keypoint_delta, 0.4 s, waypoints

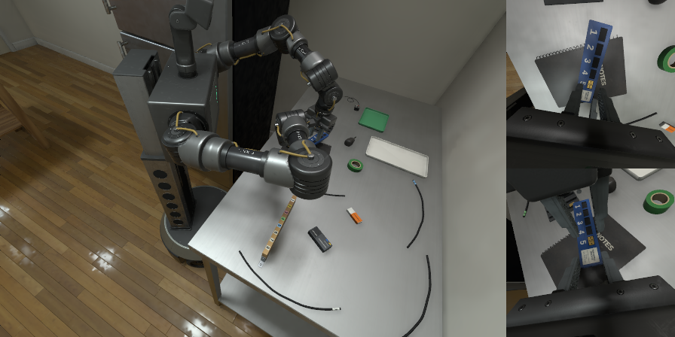R 261 678 723, 53 71 46, 66 0 -75, 39. L 301 641 749, 0 100 0, 66 0 -75, 28. Base. Camera 1639, 5 76 65, 100 -6 0

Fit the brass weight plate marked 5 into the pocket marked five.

R501499497508501492495501507 L506459518 B500500500
